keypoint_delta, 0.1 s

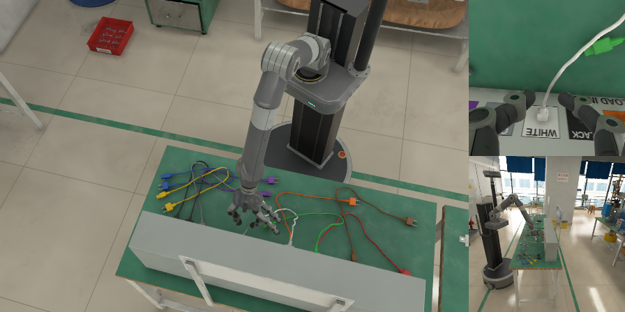R -34 1584 593, -8 93 -37, 98 0 -22, 31, tips 0 -28 176, 30 125 157, 0 26 178, -30 124 157. Base. Camera 2471, -4 87 49, 100 5 0

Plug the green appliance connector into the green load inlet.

R527487539487501512491500495t500499500i500500500m500501500r500500500 B500500500
